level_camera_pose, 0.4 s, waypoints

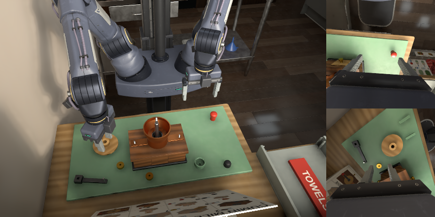R -186 626 434, 0 100 0, 29 0 96, 42. L 133 617 635, 0 100 0, 99 0 16, 105. Base. Camera 758, 0 74 68, 100 0 0
R453657358500600500529500596042 L533654409500600500599500516105 B500500500

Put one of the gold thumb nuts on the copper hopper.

R462674353500600500503500600042 L539663415500600500599500516105
